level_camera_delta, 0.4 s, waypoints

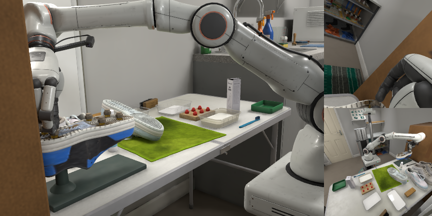R -244 213 646, 2 99 -13, 17 -13 -98, 2, tips 25 48 155, 26 80 157, 9 64 90, -14 61 80, -31 59 73. Base. Camera 1072, -1 24 97, 100 3 0

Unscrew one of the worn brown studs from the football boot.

R500497500501518499503t500498500i500503500m500500501r500500501l500500501 B500500500
